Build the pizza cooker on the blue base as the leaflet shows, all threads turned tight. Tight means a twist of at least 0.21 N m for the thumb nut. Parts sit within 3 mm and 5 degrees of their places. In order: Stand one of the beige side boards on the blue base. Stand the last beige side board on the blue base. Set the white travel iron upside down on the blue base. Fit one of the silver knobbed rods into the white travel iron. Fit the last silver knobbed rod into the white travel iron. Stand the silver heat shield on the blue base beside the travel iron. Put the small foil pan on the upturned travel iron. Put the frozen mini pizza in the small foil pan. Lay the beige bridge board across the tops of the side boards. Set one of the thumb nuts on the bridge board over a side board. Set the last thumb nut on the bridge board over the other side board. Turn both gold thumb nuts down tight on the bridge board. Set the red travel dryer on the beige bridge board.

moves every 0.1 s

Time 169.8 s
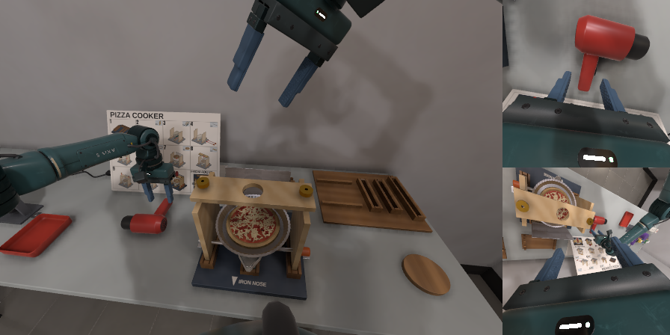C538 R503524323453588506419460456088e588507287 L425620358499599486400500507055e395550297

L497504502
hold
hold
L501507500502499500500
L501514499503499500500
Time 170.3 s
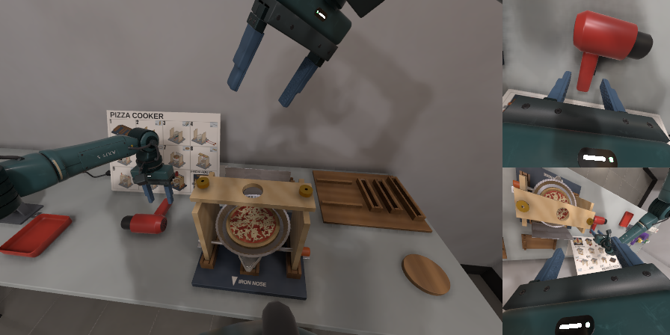C538 R503524323453588506419460456088e588506287 L425622358499599488400499507055e395551297

L501520498
L500520498
L500519497
L500516498
L500509498
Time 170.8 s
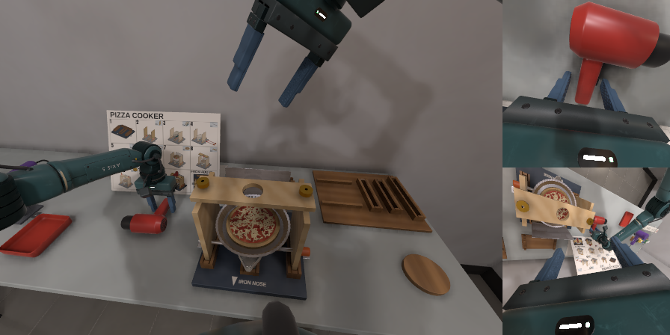C538 R503524323453588506419460456088e588506287 L425632357499599489400499507055e396555296

L500503500
L500500500
L500500500500499500460
L500500500500499500460
L500500500500500500460
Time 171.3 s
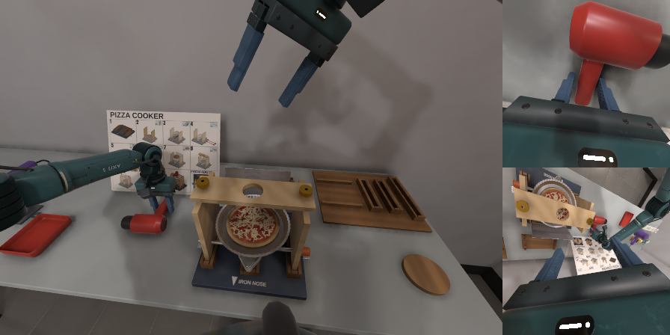C538 R503524323453588506419460456088e588507287 L425632357499599489400499506036e396555296

L500500500500500500460
hold
hold
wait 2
L500489500e498491500
L501476500
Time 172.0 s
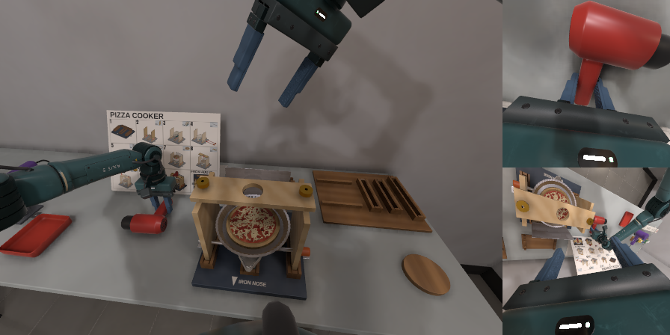C538 R503524323453588505419460456088e588507286 L425631357499599489400499506030e395555296

L507460499502499496500
L514451497504498492500
L519445496506497488500
L524445495506496485500
L526446494507495484500
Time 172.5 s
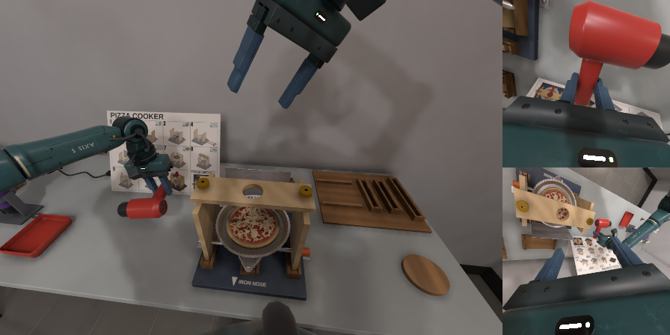C538 R503524323453588505419460456088e588507287 L433607355515599498401515502030e387547290

L527446494507495484500
L528447494507495484500
L529448494507496484500
L530448493507496484500
L531448492507495484500
